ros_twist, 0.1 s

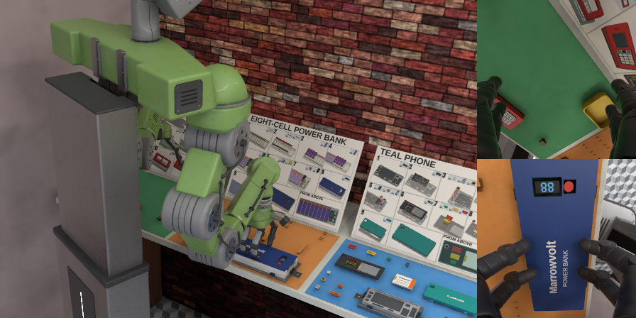R 340 -69 41, -1 0 -100, -94 -33 0, 53, tips 19 -37 140, 18 33 138, -18 32 137, -18 -32 137. L 338 456 111, 0 0 -100, 92 -39 0, 126, tips 18 74 147, 18 -74 147, -18 -74 147, -18 74 147. Base. Camera -628 -1095 1029, 58 68 -45, 77 -64 4

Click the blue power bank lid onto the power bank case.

right_twist: {linear: {x: 0.003, y: -0.002, z: -0.036}, angular: {x: -0.02, y: -0.04, z: 0.00}}
right_gripper: {position: 0.056}
right_thumb: {thumb_x: 0.000, thumb_y: 0.001, thumb_z: 0.020}
right_index: {index_x: 0.000, index_y: -0.018, index_z: 0.002}
right_middle: {middle_x: 0.000, middle_y: -0.016, middle_z: 0.004}
right_ring: {ring_x: 0.000, ring_y: 0.017, ring_z: 0.004}
left_twist: {linear: {x: 0.000, y: 0.000, z: 0.000}, angular: {x: 0.00, y: 0.00, z: 0.00}}
left_gripper: {position: 0.126}
left_thumb: {thumb_x: 0.000, thumb_y: 0.000, thumb_z: 0.000}
left_index: {index_x: 0.000, index_y: 0.000, index_z: 0.000}
left_middle: {middle_x: 0.000, middle_y: 0.000, middle_z: 0.000}
left_ring: {ring_x: 0.000, ring_y: 0.000, ring_z: 0.000}
cmd_vel: {linear: {x: 0.000, y: 0.000}, angular: {z: 0.00}}
